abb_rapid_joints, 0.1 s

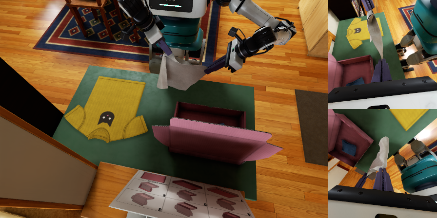R joints 139 10 -127 85 -12 70 100, 391 40 332, -23 36 -90, -83 -56 -1, 2. L joints 46 64 -24 113 112 -95 -47, 384 219 240, -3 -61 -79, -100 5 0, 2. Torso joints 327. Base. Camera 968 180 903, -46 -15 -87, -22 97 -5
T_ROB_R: MoveAbsJ [139.4,9.9,-127.2,85.1,-12.1,70.1,100.2], vmax, fine, tool0;
T_ROB_R: g_MoveTo 2.0;
T_ROB_L: MoveAbsJ [45.8,63.7,-24.5,112.7,112.2,-95.2,-47.2], vmax, fine, tool0;
T_ROB_L: g_MoveTo 1.9;
Set_torso [327.3];
Set_base [0.0,0.0,0.0];

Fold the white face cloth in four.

T_ROB_R: MoveAbsJ [140.0,13.4,-128.2,90.1,-11.3,64.6,104.5], vmax, fine, tool0;
T_ROB_R: g_MoveTo 0.4;
T_ROB_L: MoveAbsJ [50.5,62.1,-26.6,113.5,109.8,-98.6,-43.3], vmax, fine, tool0;
T_ROB_L: g_MoveTo 0.0;
